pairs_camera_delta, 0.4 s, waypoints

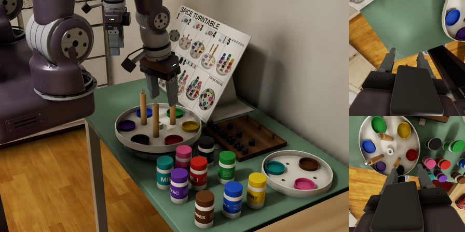R -28 -51 1164, 10 81 58, 76 32 -57, 55. L -184 -221 1440, 0 87 49, -8 48 -87, 60. Base. Camera 704, 0 -88 -48

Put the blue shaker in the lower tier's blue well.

R: position x=+45 y=+47 z=-50 rotation rx=-1.9 ry=-0.7 rz=+1.4 | L: position x=+0 y=+0 z=+0 | base forward=+0 left=+0 turn_left=+0.0
